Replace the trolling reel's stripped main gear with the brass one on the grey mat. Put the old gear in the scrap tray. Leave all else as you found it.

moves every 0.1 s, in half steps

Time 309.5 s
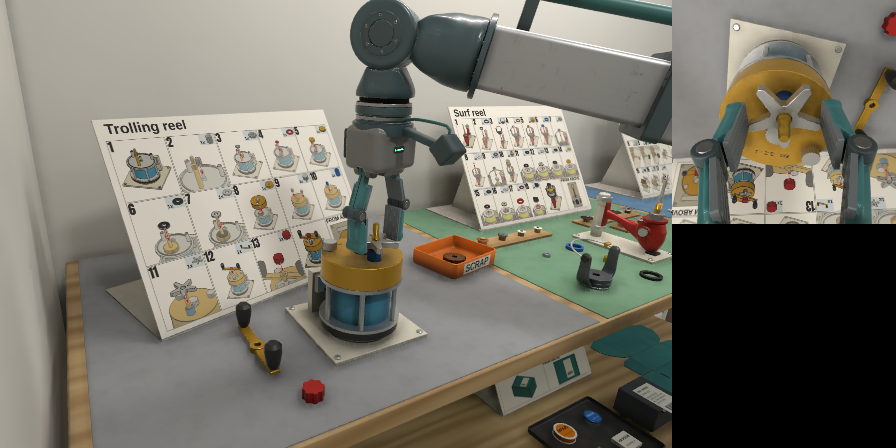C518 R514546381500600500421500439055e537494373

R500502500498634500500
R500502500500636500500
R500502500500636500500
R500502500500634500500
R500502500500634500500
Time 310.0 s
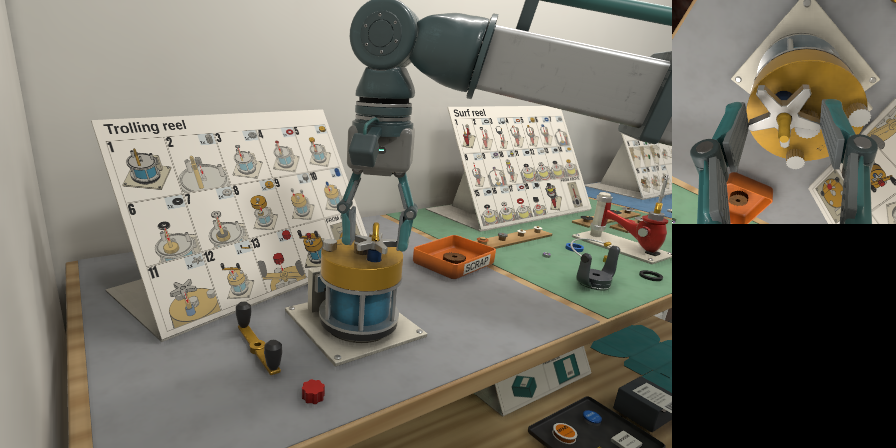C518 R514546381500600500406500534055e537494373

R500502500500634500500
R500502500500634500500
R500502500500634500500
R500502500500634500500
R500502500500614500500
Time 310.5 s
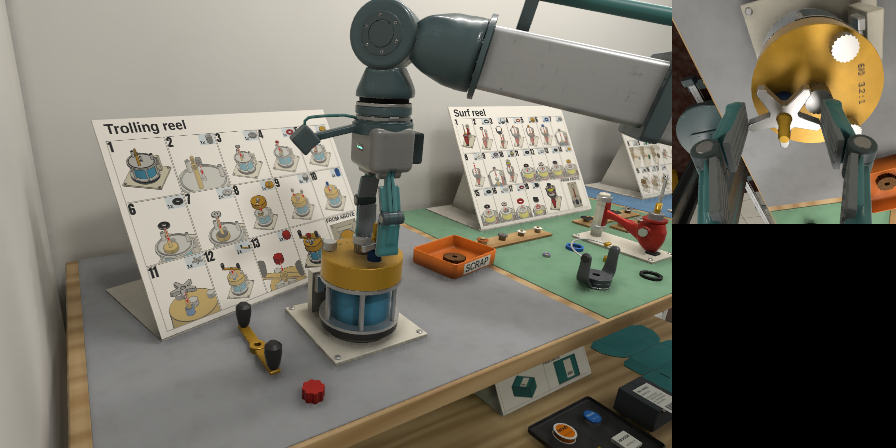C518 R514546381500600500478500598055e537494374

R500502500500576500500
R500502500500540500512
hold
hold
hold
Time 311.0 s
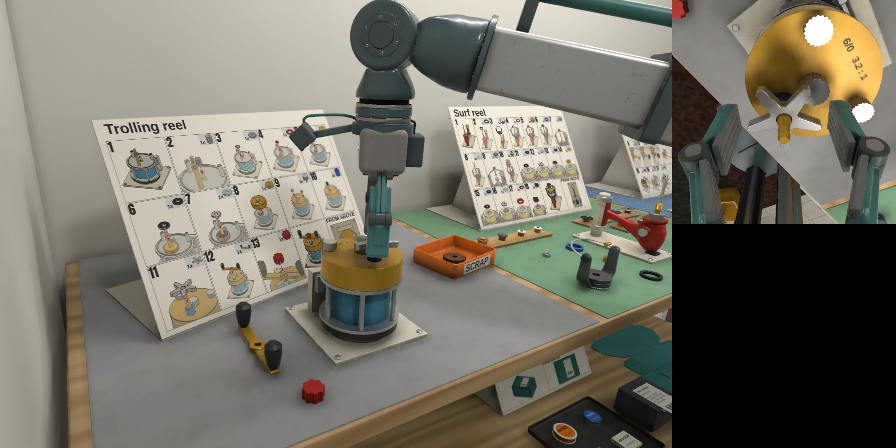C518 R514547381500600500504500600067e537494374

hold
hold
R500500500500476500500
R500500500500436500500
R500500500500400500500
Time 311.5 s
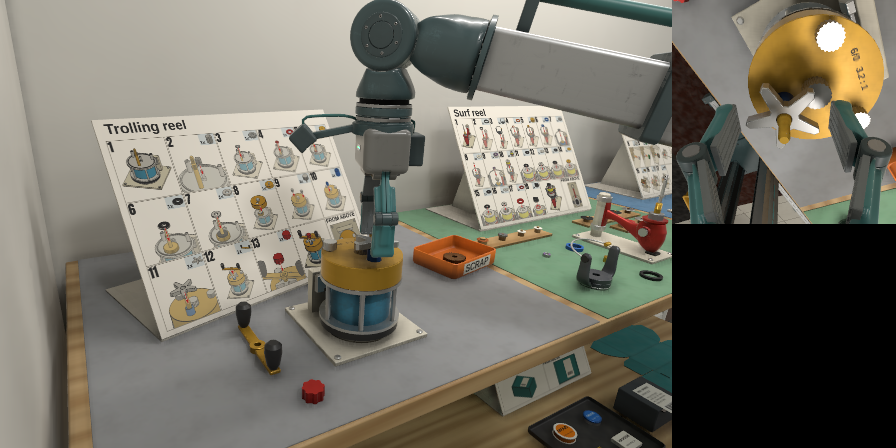C518 R514547381500600500482500598067e537494374

R500500500500380500500
R500500500500374500500
R500500500500372500500
R500500500500370500500
R500500500500370500500
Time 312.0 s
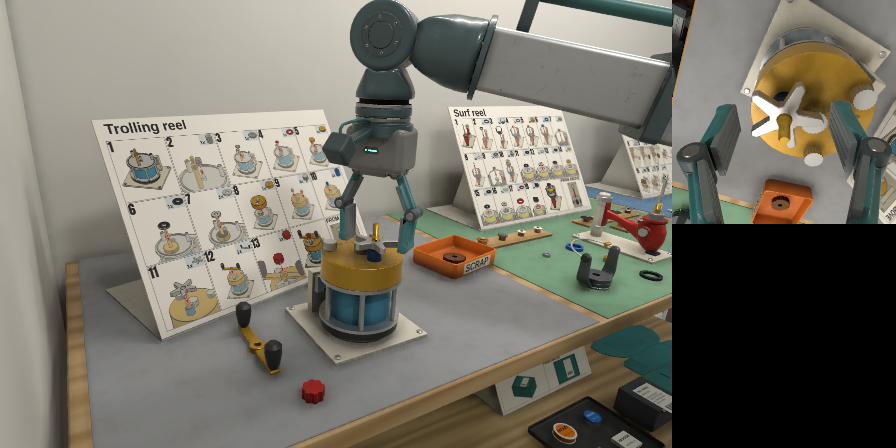C518 R514547381500600500409500542067e537494373

R500500500500372500500
R500500500500372500500
R500500500500372500500
R500500500500370500500
R500500500500370500500
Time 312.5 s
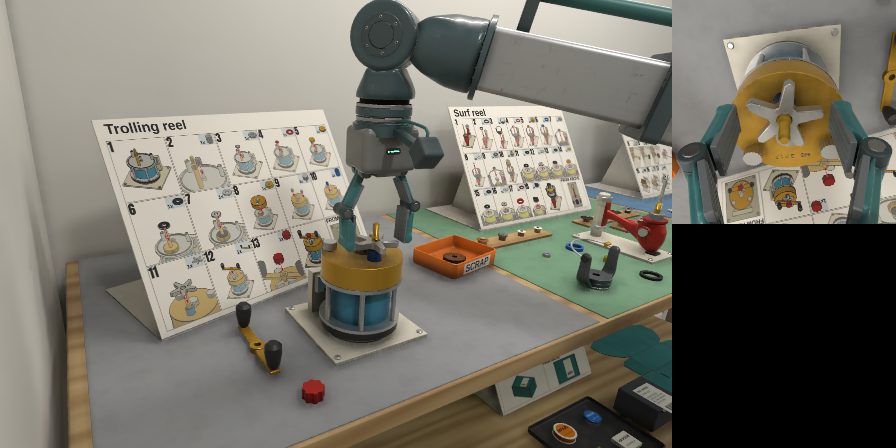C518 R514547381500600500409500458067e537494373

R500500500500372500500
R500500500500372500500
R500500500500372500500
R500500500500372500500
R500500500500372500500
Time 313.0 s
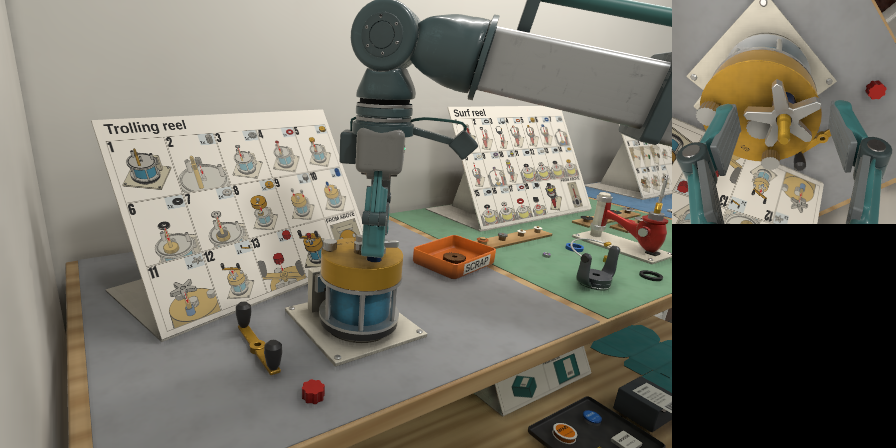C518 R514547381500600500492500400067e538494373

R500500500500370500500
R500500500500370500500
R500500500500372500500
R500500500500372500500
R500500500500372500500
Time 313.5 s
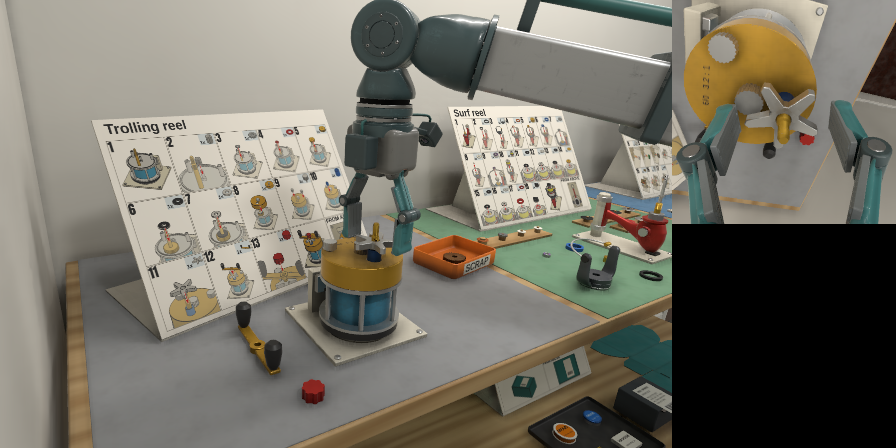C518 R514547381500600500578500437067e538494373

R500500500500372500500
R500500500500372500500
R500500500500370500500
R500500500500394500500
R500500500500436500500
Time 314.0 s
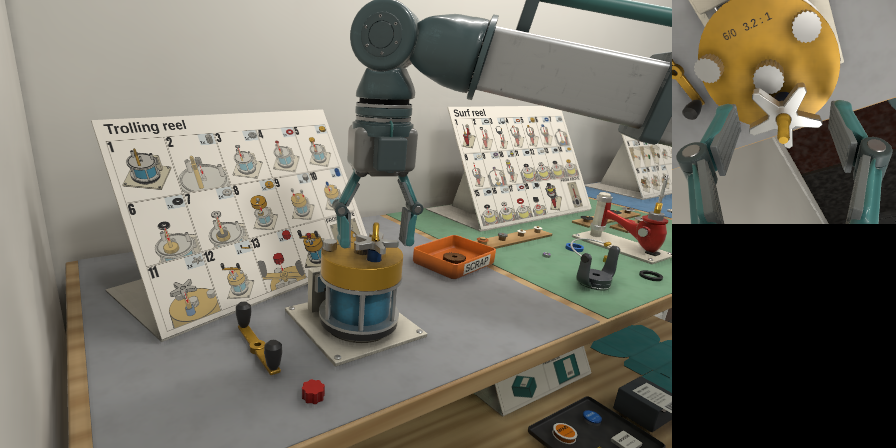C518 R514547381500600500598500521067e537494374

R500500500500472500500
hold
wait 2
R500500500500500500481
hold
hold
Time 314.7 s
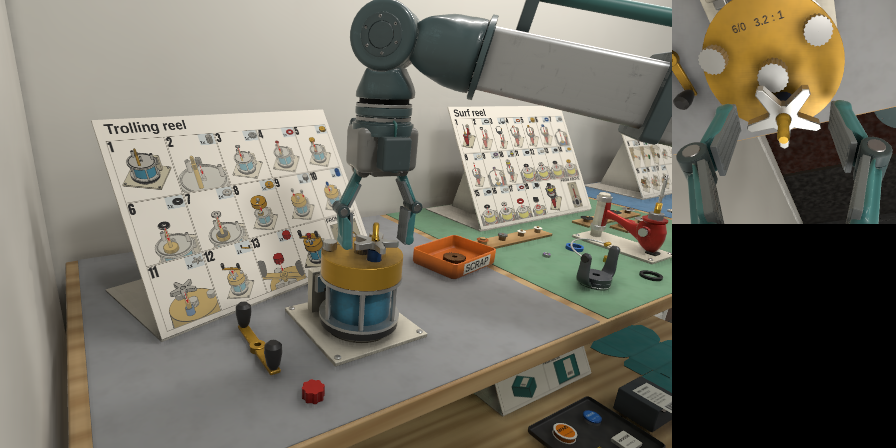C518 R514547381500600500596500528066e537494374

hold
hold
hold
hold
R500500500500500500491
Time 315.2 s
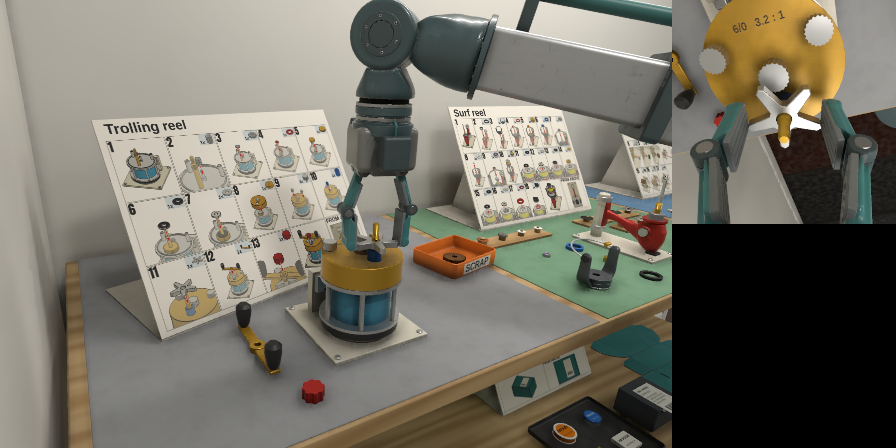C518 R514546381500600500596500528055e537494374

R500500500500508500500
R500500500502544500500
R500502500502584500500
R500502502502614500500
R500502502500624500500
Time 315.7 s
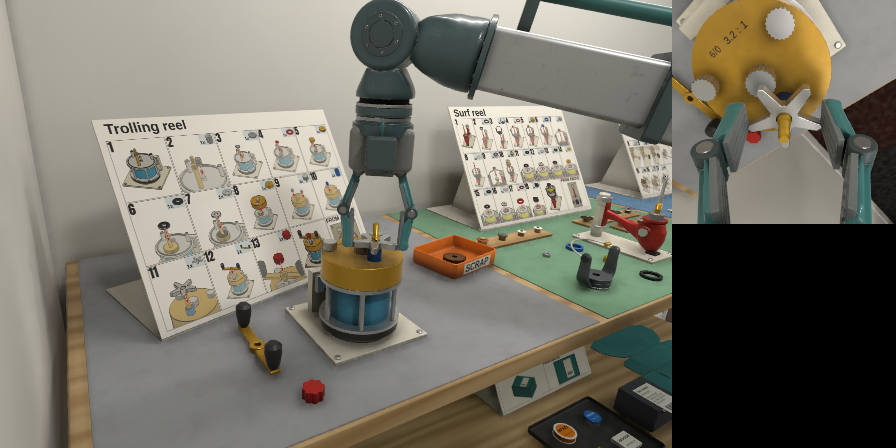C518 R514546381500600500598500479055e537494373

R500502502500628500500
R500502500500628500500
R500502500500630500500
R500502500500630500500
R500502500500630500500
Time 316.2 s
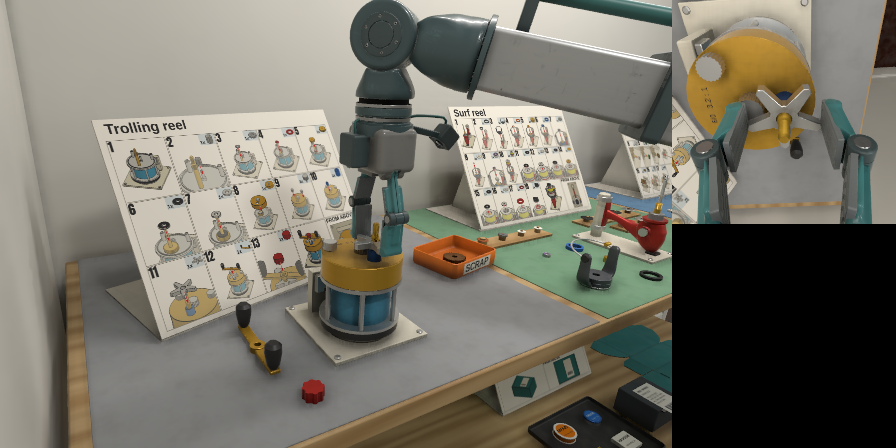C518 R514547381500600500538500408055e537494373

R500502500500628500500
R500502500500628500500
R500502500500624500500
R500502500500608500500
R500502500500588500500
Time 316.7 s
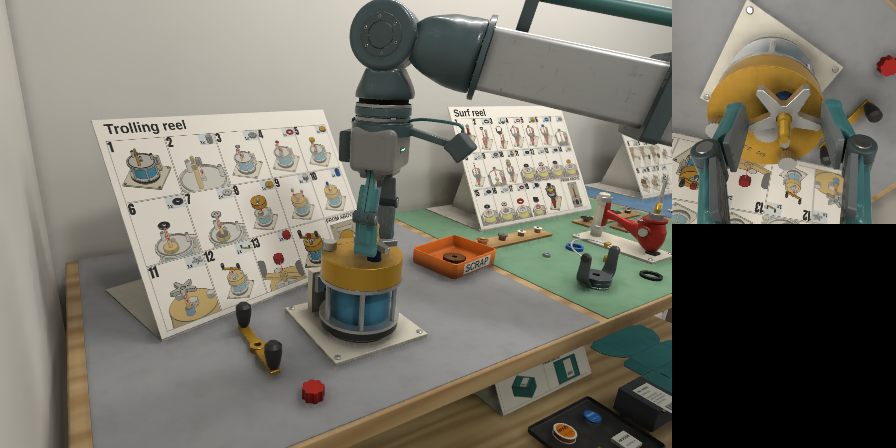C518 R514547381500600500452500412055e537494373

R500502500500574500500
R500502500500568500500
R500502500500568500500
R500502500500568500500
R500502500500566500500
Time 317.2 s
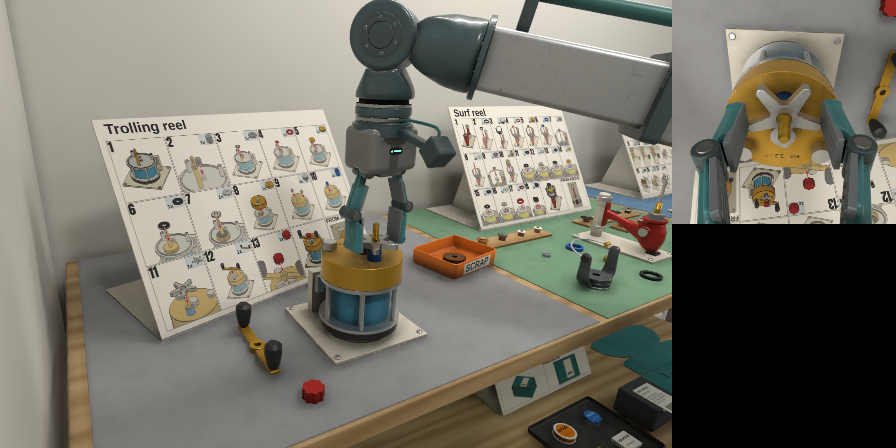C518 R514547381500600500415500448055e537494373

R500502500500566500500
R500500500500566500500
R500500500500566500500
R500500500500554500500
R500500500500540500500
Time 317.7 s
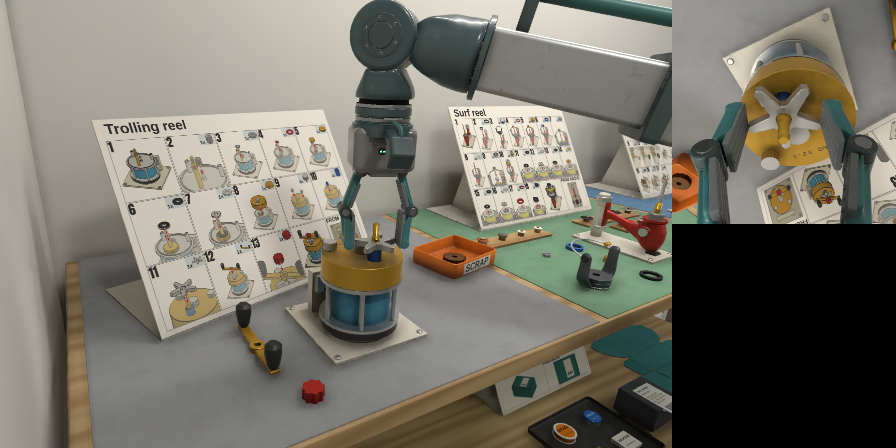C518 R514547381500600500401500489055e537494373

R500500500500486500500
hold
hold
hold
hold
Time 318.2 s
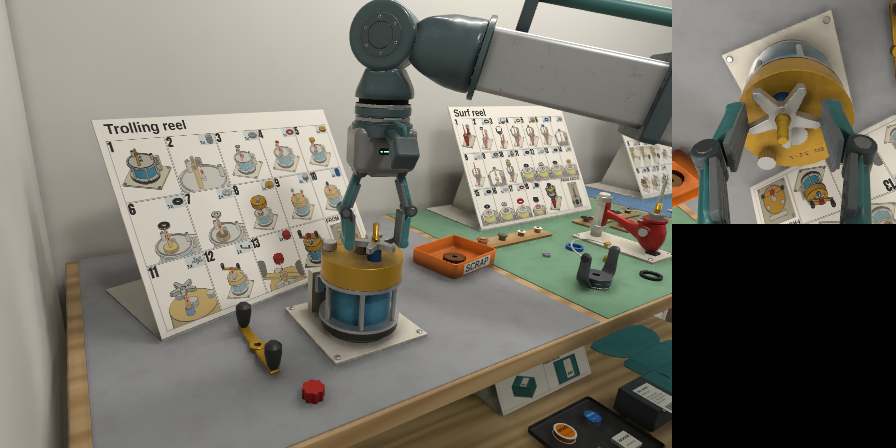C518 R514547381500600500402500482054e537494373

R502500502500496500513
hold
hold
hold
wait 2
R500496498
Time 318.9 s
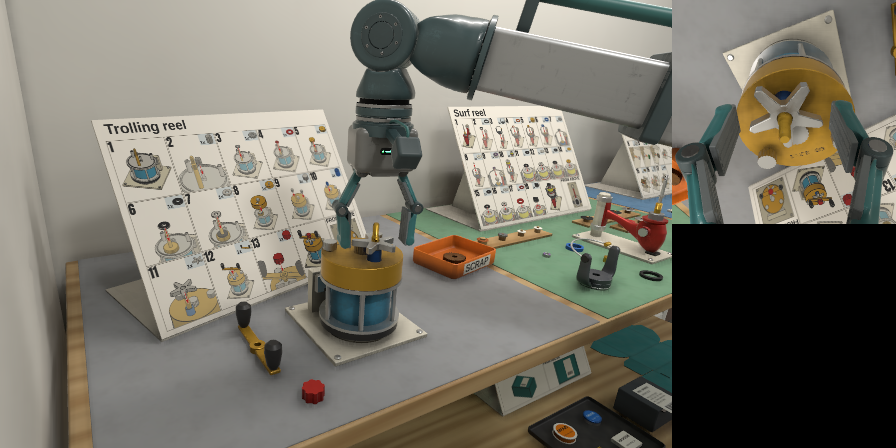C518 R514547381500600500402500480068e537494374

R500488498
R500472500500498500467
R500450500500494500500
R492438497500488500500
R481436494500482500500
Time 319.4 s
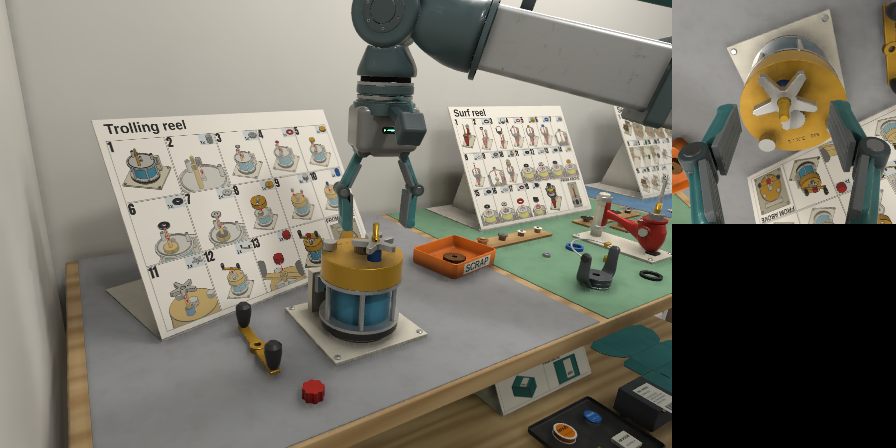C518 R514539381500600500403500477061e537488373

R455456485500478500500
R426482476500476500500
R403518468500476500500
R393550465500476500500
R395574465500478500500
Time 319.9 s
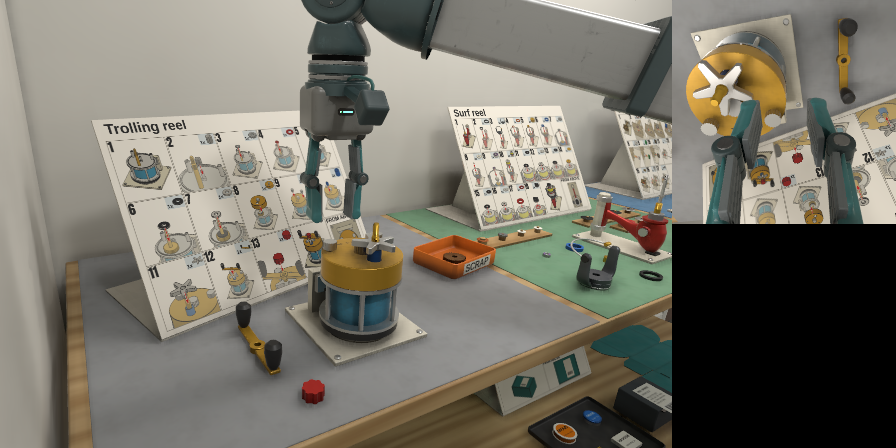C518 R501536377500600500407500462034e522486370

R399586466500478500500
R413596471500482500500
R432604477500486500500
R457602486
R481590492500496502500
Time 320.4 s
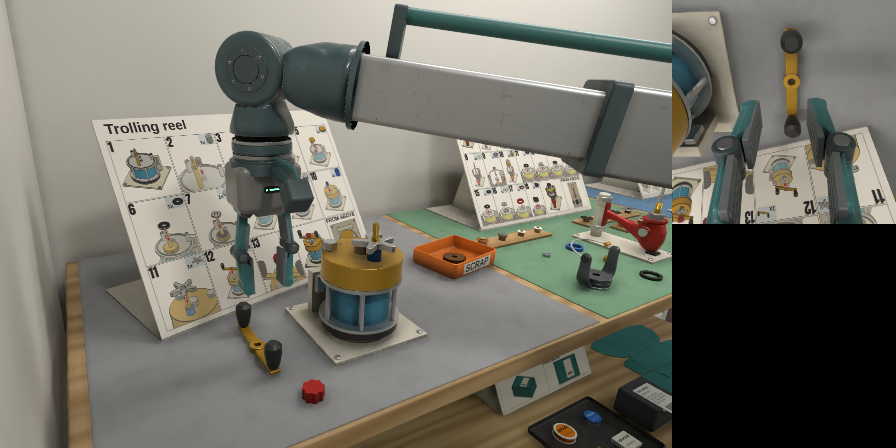C518 R481558370501600500414501449034e505504365

R494570497
R500548500
R500528500
hold
hold
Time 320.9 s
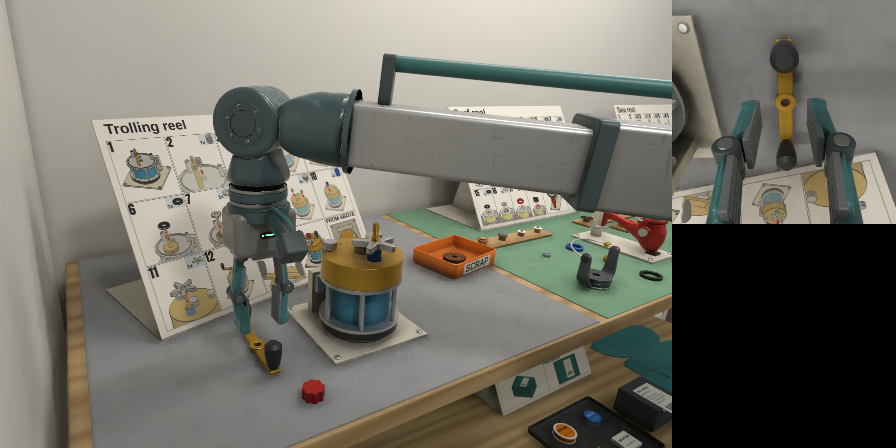C518 R480569370500600500414500449035e504513365

hold
hold
R495504506
R491508511500502500500
R490522515
R493536513500504500500
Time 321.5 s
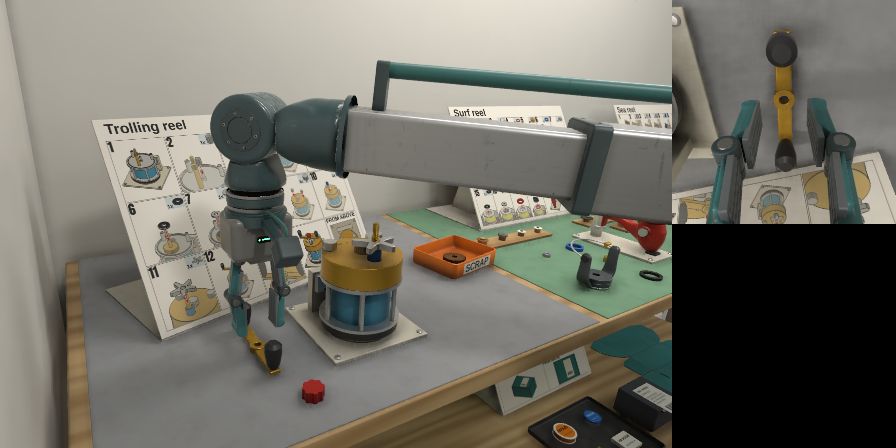C518 R479571372500600500414500450034e503514366

R495540508
R498536504
R500526502500500500500
R500520500
R500514500
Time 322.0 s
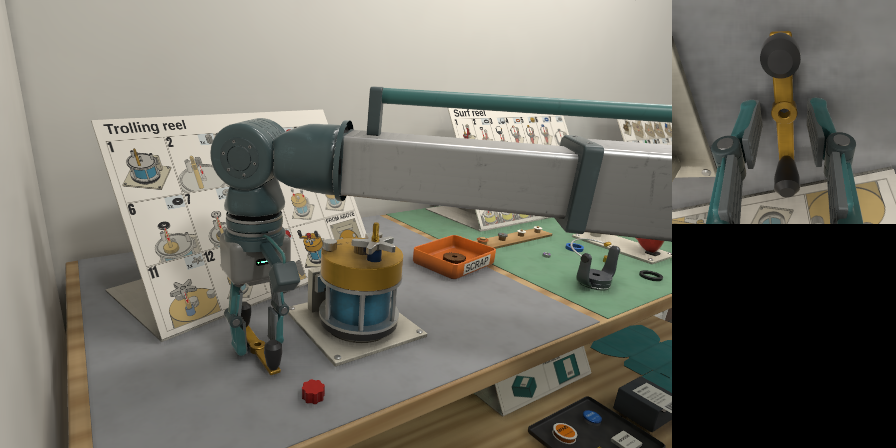C518 R478578372500600500413500450034e503521367

R500512500
hold
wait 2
R500500500500500500476
hold
hold
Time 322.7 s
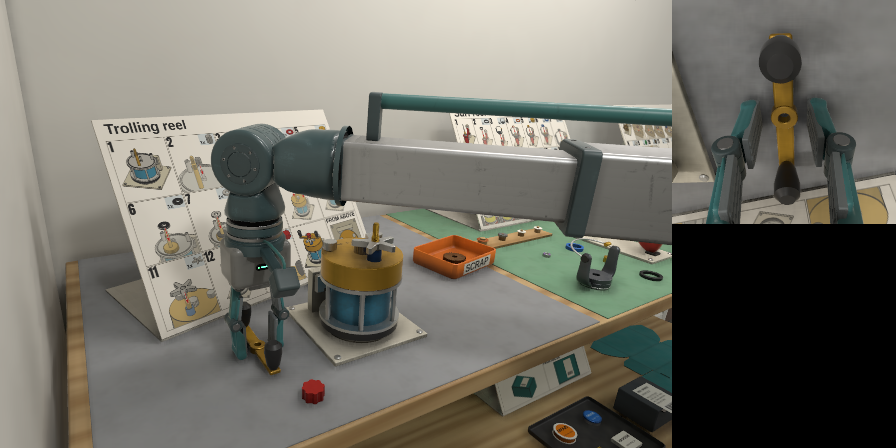C518 R478579372500600500413500450033e503522367

hold
hold
hold
hold
hold
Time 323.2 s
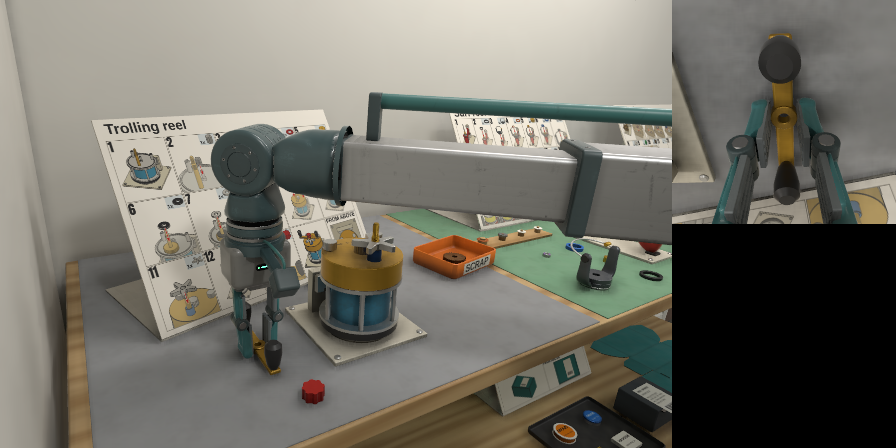C518 R478579372500600500413500450019e503522367

R500498500
R500492500
R500482500
R500468500
R500454500
R500442500
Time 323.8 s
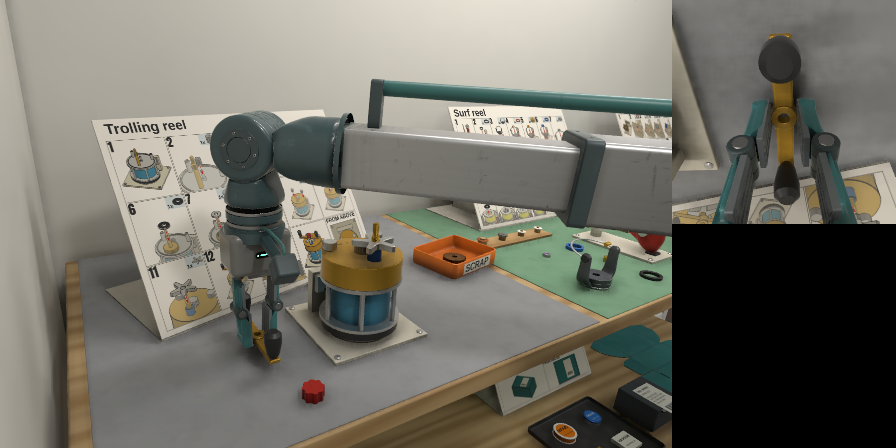C518 R478574372500600500413500450019e503518367

R500434500
R500430500
R500430500
R500430500
R502430500500498500500
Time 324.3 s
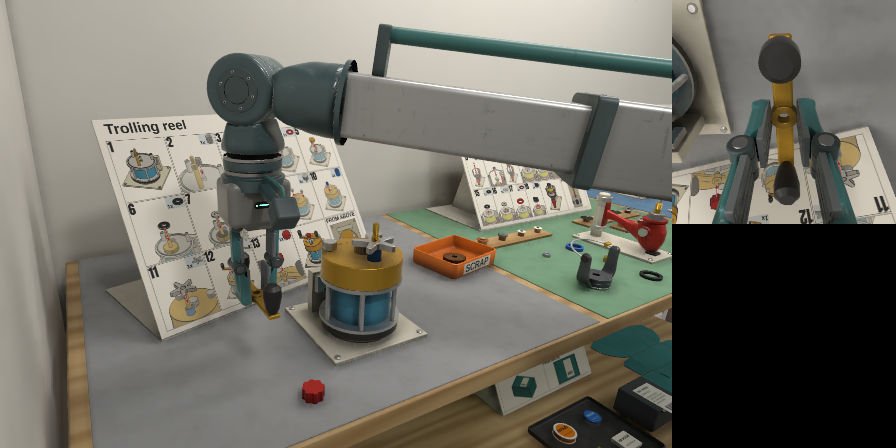C518 R478559372500600500413500450019e503505367

R510430503500488500500
R521430506500474500500
R545430511500444500500
R567430517500416500500
R588432521500392500500
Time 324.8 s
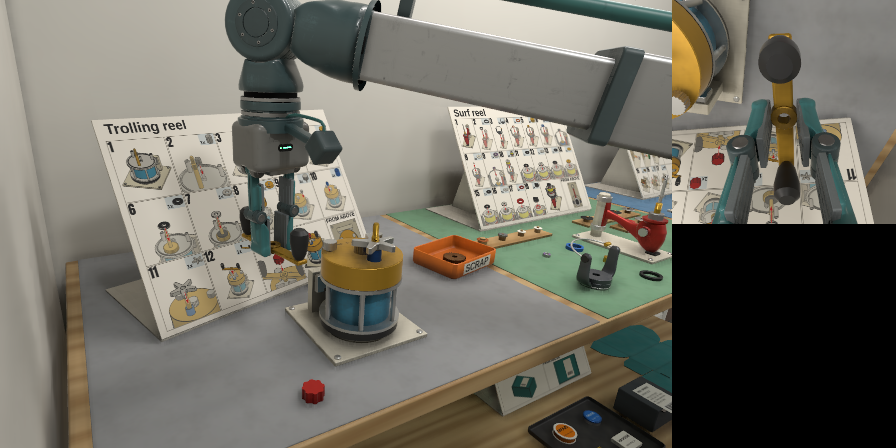C518 R483545374500600500426500433019e509491368

R598434524500378498500
R602446525500370498500
R602460525500370498500
R592478524500382500500
R581490518500398500500
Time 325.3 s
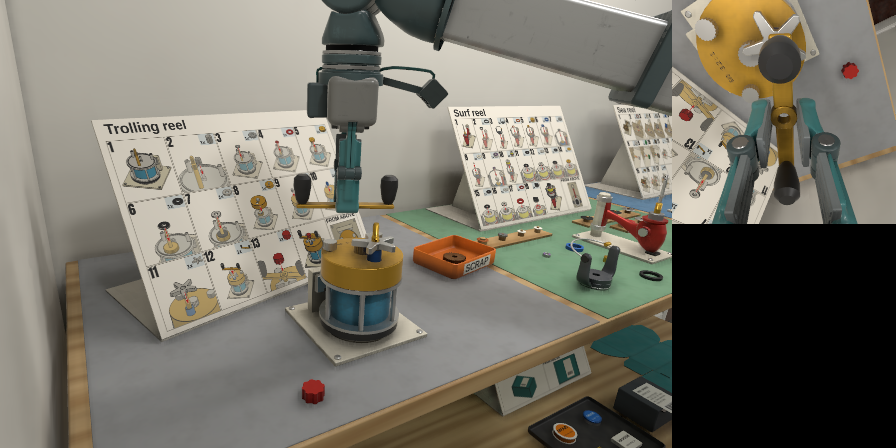C518 R506533379500600500516500401019e530482372

R557504514500428500500
R533512507500456500500
R514516503502478500500
R504518502
hold
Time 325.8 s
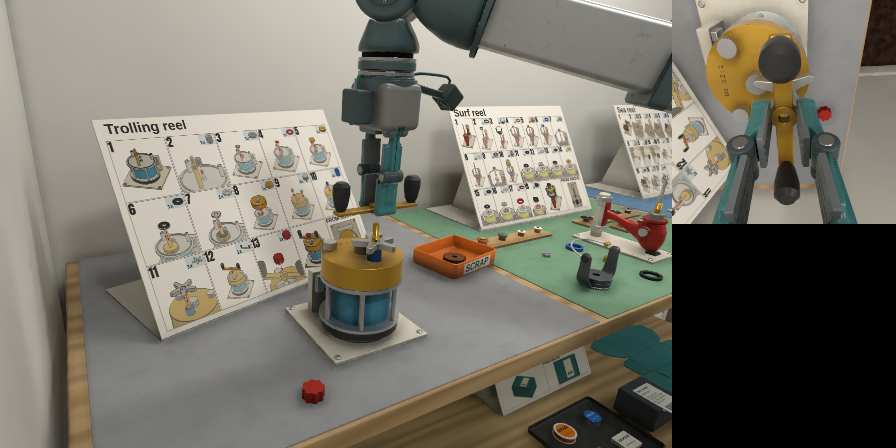C518 R514535381500600500549500413019e537484373

hold
hold
hold
R500504498
R500508498
R502510498498500500500
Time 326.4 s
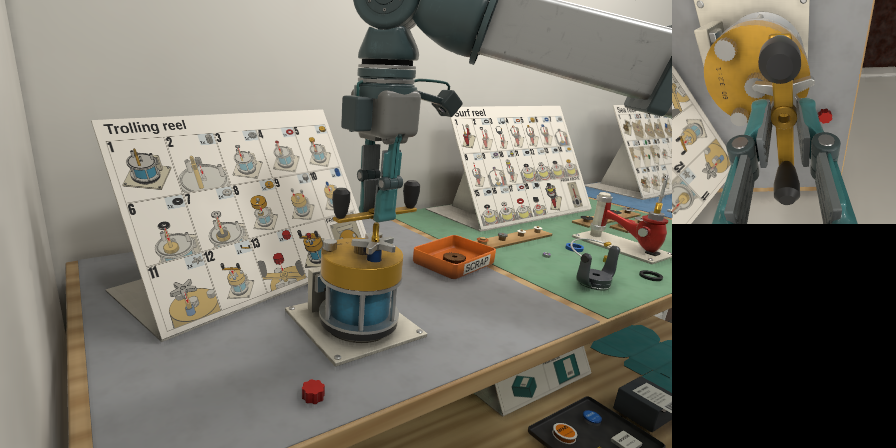C518 R514537381500600500549501413019e537486373

R500512500
R500512500
R500512500
R500512500
R500512500
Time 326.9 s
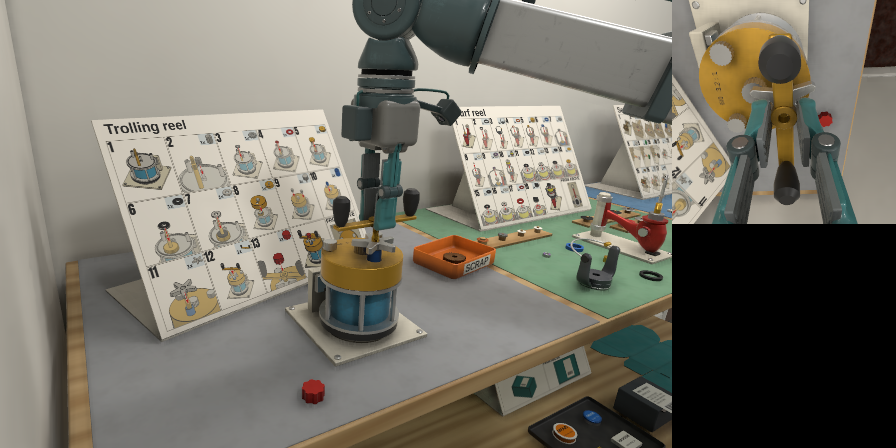C518 R514539381500600500549500413019e537488374

R500514500
R500514500
R500514500
R500512500
R500510500
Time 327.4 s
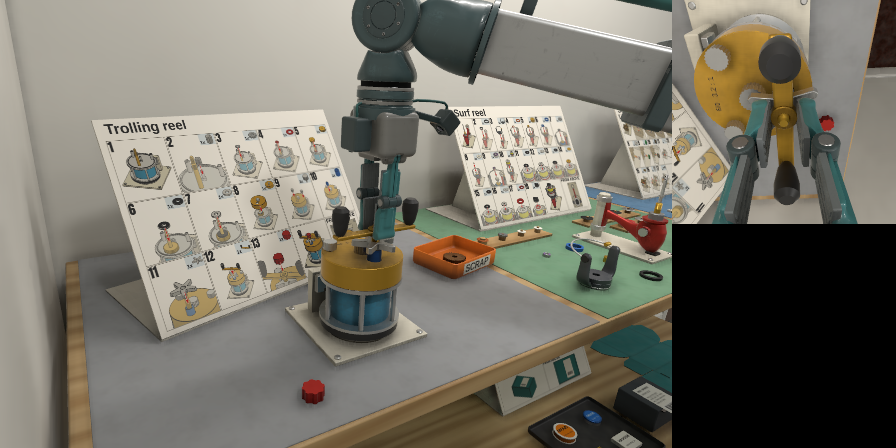C518 R514542381500600500549500413019e537490374

hold
R500502500500500500515
R500502500
hold
hold
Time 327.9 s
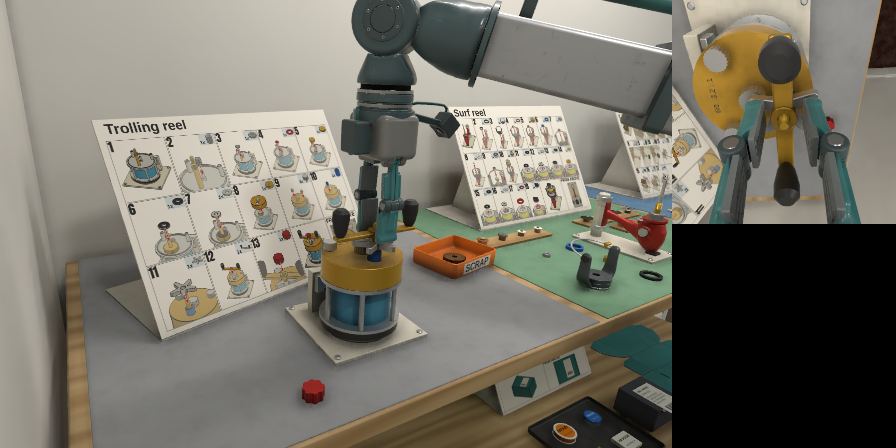C518 R514543381500600500549500413034e537491374

hold
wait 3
R500492500
R500484500
R500466500
R500450498500502498500
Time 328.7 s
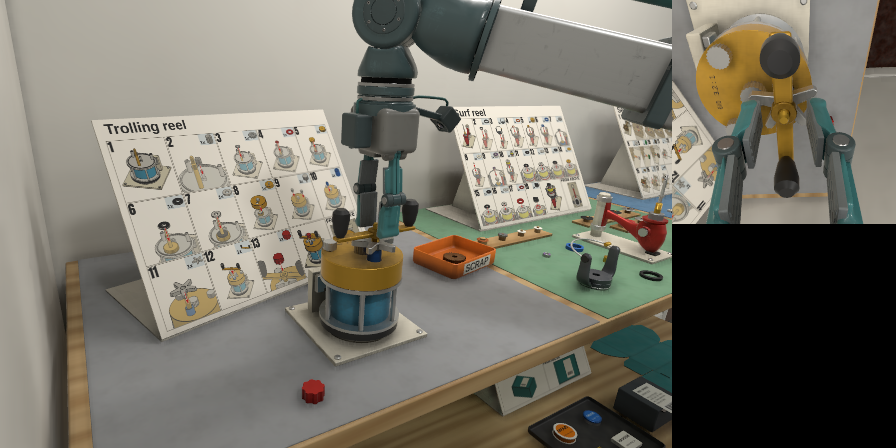C518 R514540381500600500549500413034e537489374

R497432494500510498500
R491424485500522500500
R481442466500548500500
R473466445500576500500
R463488426500602500500
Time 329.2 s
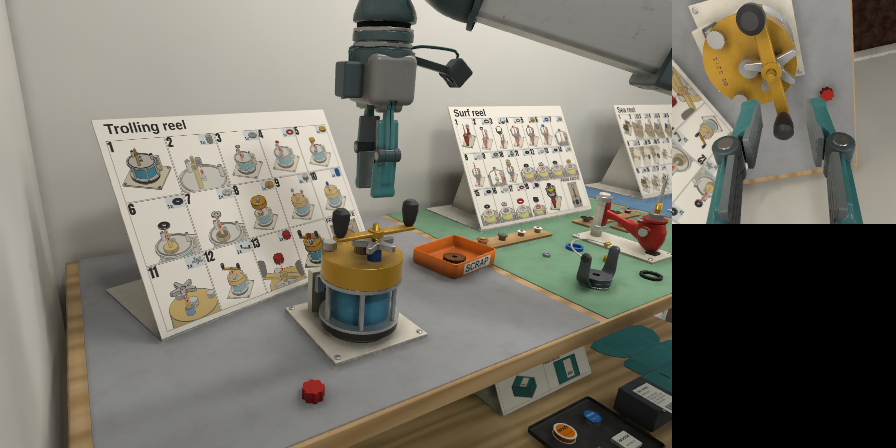C518 R512527376500600500526500403034e534478369

R458502415500618500500
R455524409500628500500
R455550409500630500500
R459578413500622500500
R464594424498610500500
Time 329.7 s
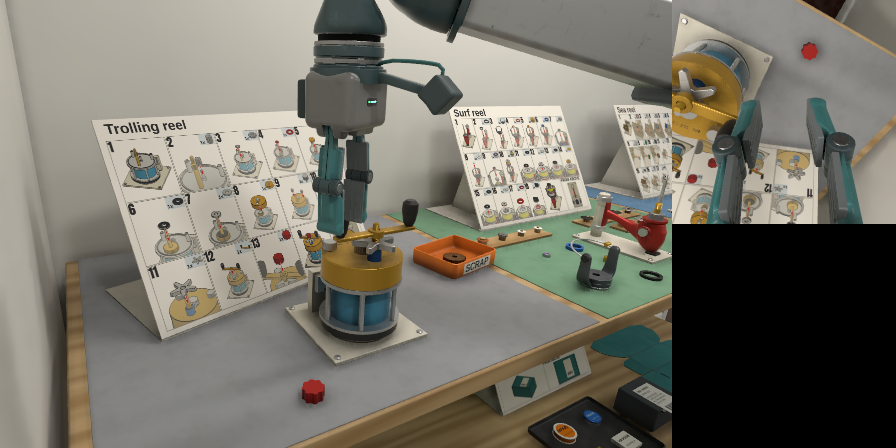C518 R502534357500600500439501421034e526483353

R472602443498582500500
R482604464498554502500
R490604481500528502500
R497602492
R500592498
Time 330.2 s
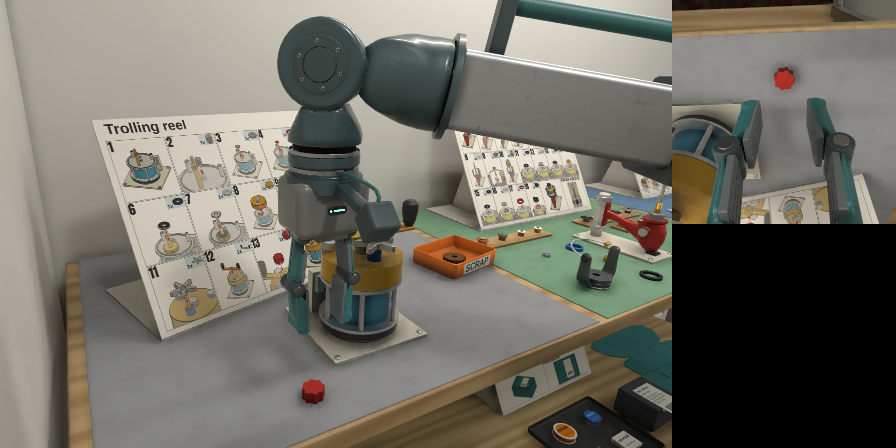C518 R498557349500600500413500451034e523503346

R500574500
R500552500
R500534500
hold
hold
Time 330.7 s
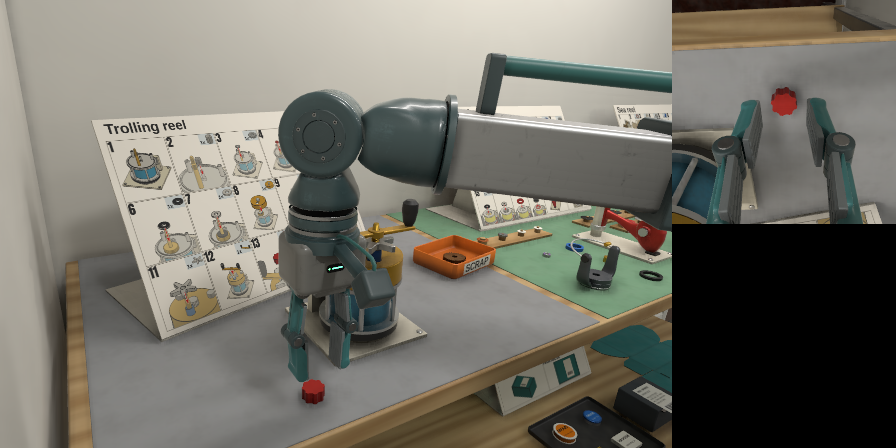C518 R498568349500600500413500451034e523513346

R500502500
hold
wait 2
R497500508
R493504513
R490518515
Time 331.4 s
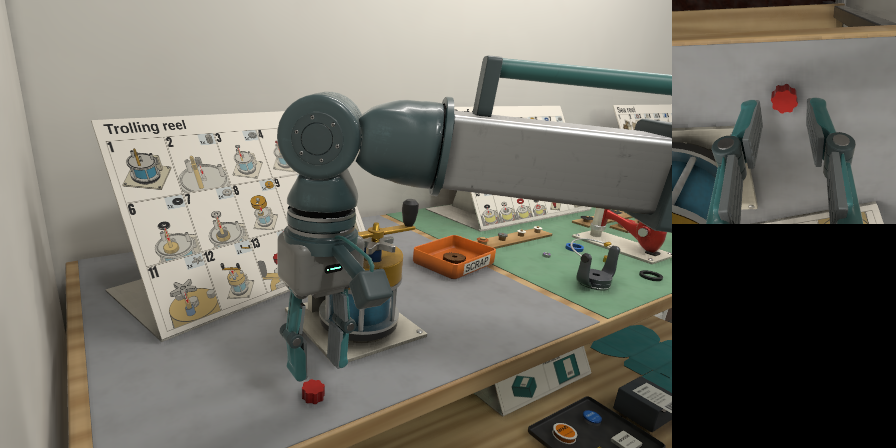C518 R498569350500600500413500451034e523513347

R493534513
R497540508
R500538504
R500528502
R500522500
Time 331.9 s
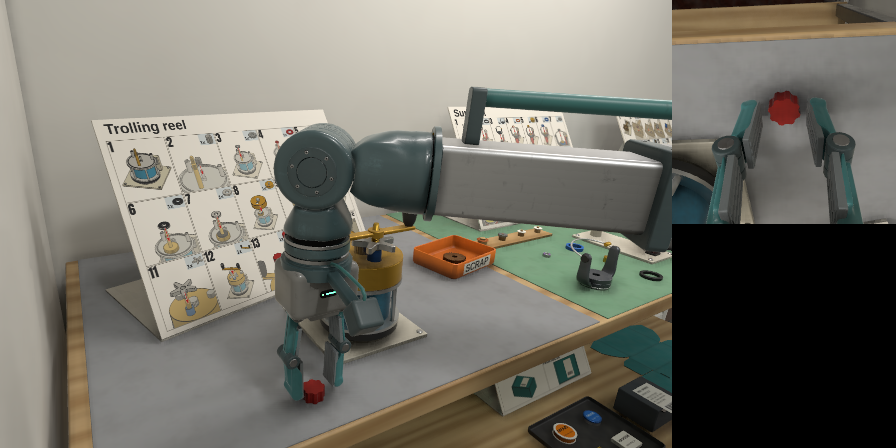C518 R497576352500600500413500451034e522520348

R500518500
R500512500
hold
R500502500
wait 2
R500500500500500498481
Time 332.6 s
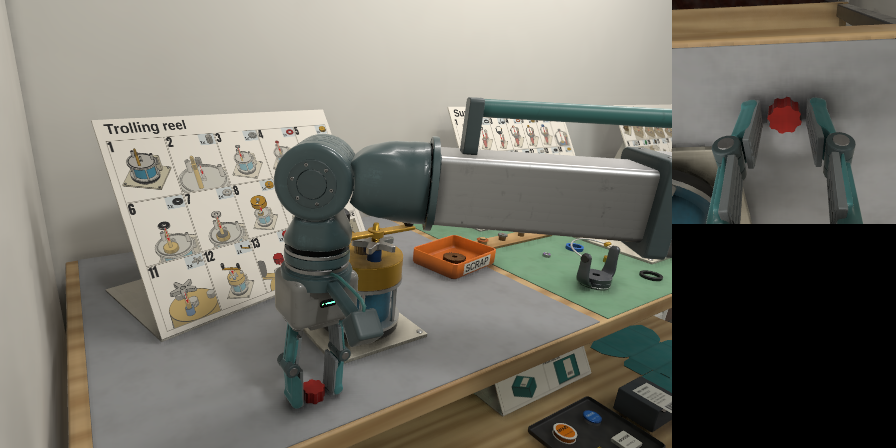C518 R497578352500600500413500451034e522522348

hold
hold
R500500500500500500500
hold
hold
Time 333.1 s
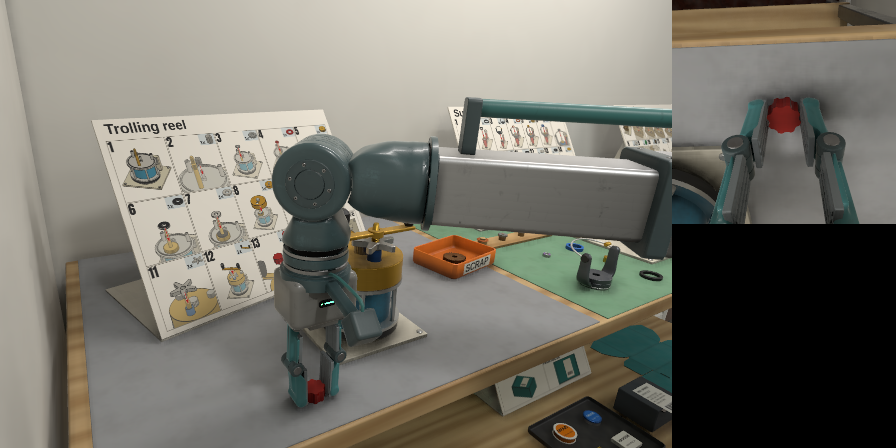C518 R497578352500600500413500451024e521522348

hold
hold
R500496500
R500488500
R500474500
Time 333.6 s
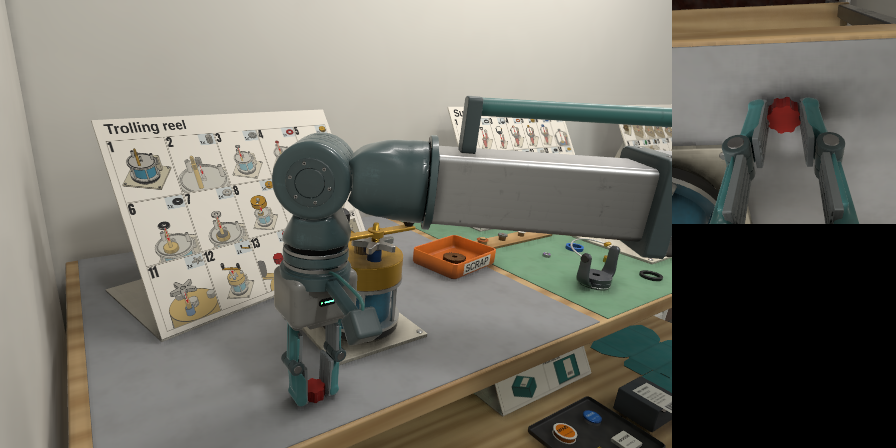C518 R497578352500600500413500451023e521521348

R500456500
R500442500
R500432500
R500428500
R500426500
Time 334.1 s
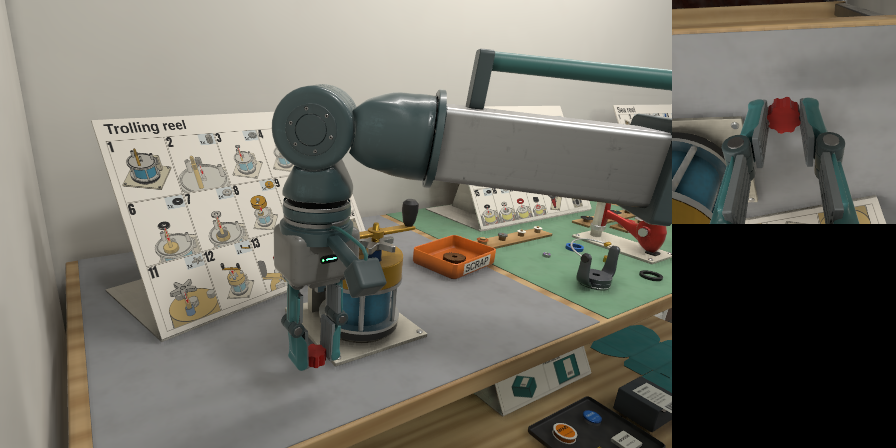C518 R497565352500600500413500451023e521511348

R500426500500496500500
R502426502500490500500
R505426509500470500500
R510426519500442500500
R517426528500410500500
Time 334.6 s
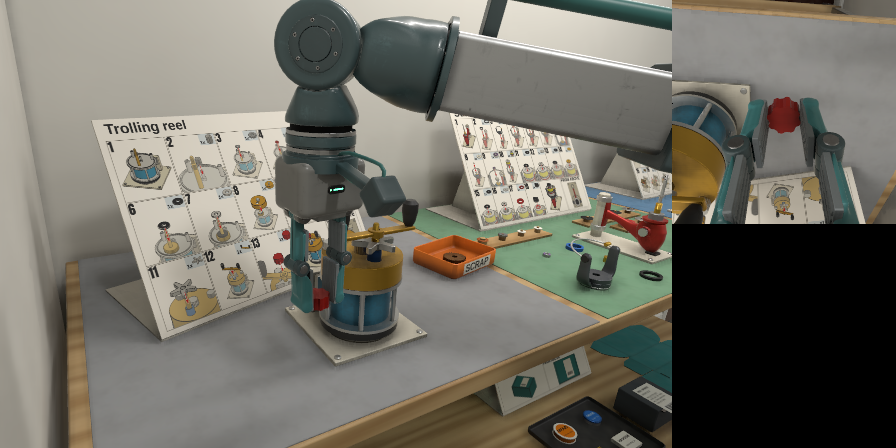C518 R497549353500600500422500438023e522496349

R520426536500386500500
R524426541500370500500
R524426543500364500500
R526430543500360500500
R526434543502360500500
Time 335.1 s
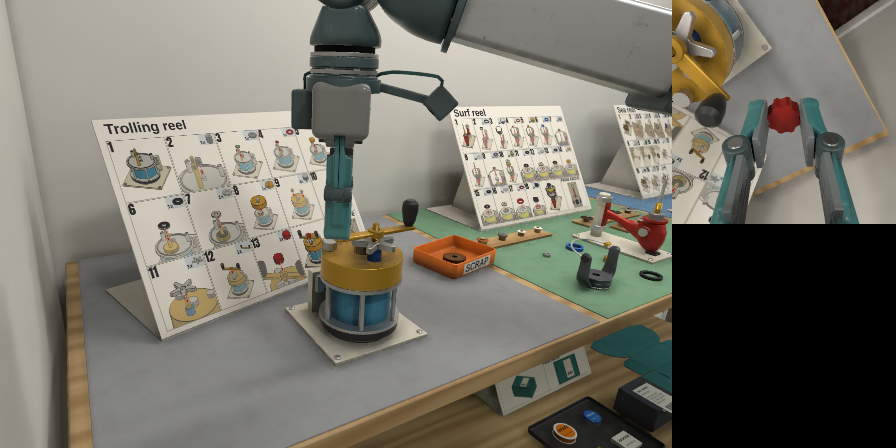C518 R502533361500600500504500400023e526482357

R526448543502360500500
R524468543502360500500
R524488543500360498500
R524498543500360500500
R526500543500360500500
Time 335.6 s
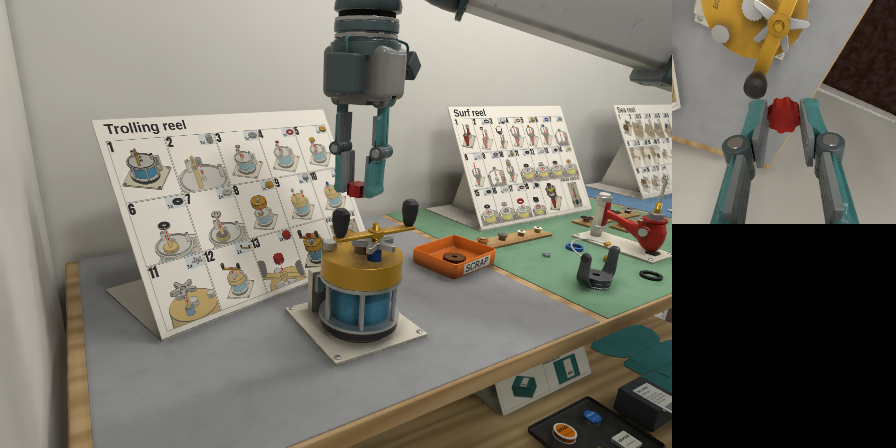C518 R508526371500600500589500454023e531476365

R526500543502360500500
R524504543502366500500
R522508538500374500500
R519522532500396500500
R514540522500426500500
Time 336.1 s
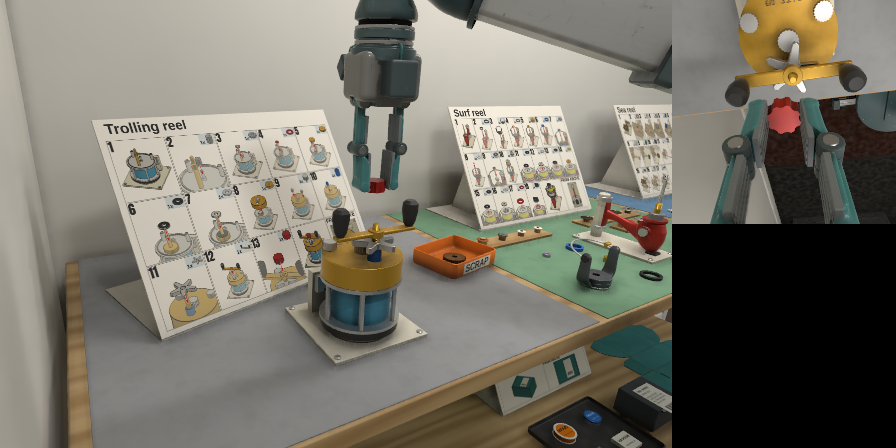C518 R513528379500600500589500546023e536478372

R507550513500458500500
R504544504500480500500
R502526502
R500512500
hold
